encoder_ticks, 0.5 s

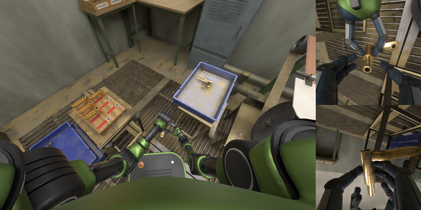R joints 10 -1 35 145 -65 88, 444 -97 336, 51 84 -18, -84 44 -32, 21, tips 0 -19 145, 12 19 146, -12 20 146. L joints -43 8 81 -4 -106 2, 429 -75 394, 35 -20 -92, -67 62 -39, 52, tips 0 35 145, 12 -34 146, -12 -34 147. Torso joints 292. Base. Head -4 58. Camera 101 -6 1283, 53 -4 -85, -7 -100 0
2162,2036,2452,3696,1313,3047,21,0,-19,145,12,19,146,-12,20,146,1559,2143,2970,2001,840,2075,52,0,35,145,12,-34,146,-12,-34,147,292,0,0,2048,2002,2708

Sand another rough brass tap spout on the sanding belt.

2162,2035,2456,3695,1315,3050,7,0,-3,139,12,5,140,-12,5,141,1562,2109,3084,1987,769,2053,53,0,35,146,12,-35,146,-12,-35,147,292,0,0,2048,2001,2708
